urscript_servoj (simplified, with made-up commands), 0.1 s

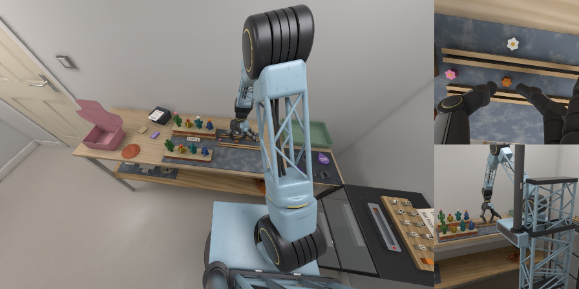R joints -22 36 -14 114 15 31 87, 642 114 876, 0 0 -100, 2 -100 0, 33, tips 0 -29 176, 30 123 159, 0 27 178, -30 125 157. Torso joints 508. Camera 13 208 1650, 59 4 -81, 7 -100 0
servoj([-0.3873, 0.6314, -0.2387, 1.9969, 0.2689, 0.5441, 1.5101])
rq_move(199)
set_thumb([0.000, -0.029, 0.176])
set_index([0.030, 0.123, 0.159])
set_middle([0.000, 0.027, 0.178])
set_ring([-0.030, 0.125, 0.157])
set_torso([0.508])

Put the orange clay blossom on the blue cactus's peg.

servoj([-0.3818, 0.6472, -0.2320, 1.9992, 0.2747, 0.5253, 1.5043])
set_index([0.030, 0.125, 0.157])
